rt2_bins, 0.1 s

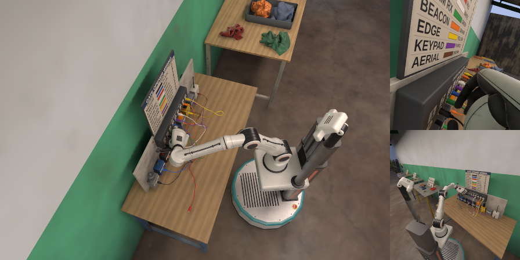R 750 -129 265, 27 -39 -88, -30 -90 31, 14, tips 24 42 155, 25 92 156, 9 62 104, -14 57 92, -31 56 80. Base. Camera 560 721 1819, 2 -50 -87, -100 5 -5

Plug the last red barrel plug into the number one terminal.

0 121 143 131 128 129 144 229 128 128 128 128 128 128 128 128 128 128 128 128 128 128 128 128 128 128
